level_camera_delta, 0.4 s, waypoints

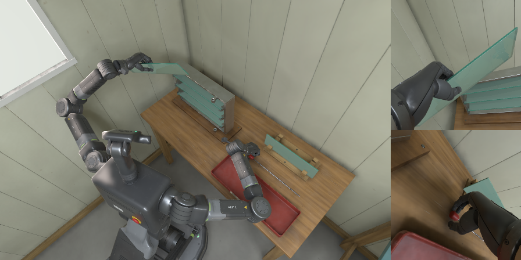R 184 1242 629, 16 97 -17, 74 0 68, 30, tips 15 24 125, 24 70 125, 6 69 126, -10 40 66, -22 39 59. L -305 805 930, 55 81 19, -44 48 -76, 0, tips 14 -38 124, 19 -53 125, 3 -51 126, -13 -49 120, -27 -48 109. Base. Camera 1260, -9 83 55, 99 10 0

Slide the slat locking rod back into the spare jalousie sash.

R501500500500500500488t500506500i500495500m500494500r500500500l500500500 L500499500500500500500t501471486i501517492m502510495r501503499l500500500 B500500500
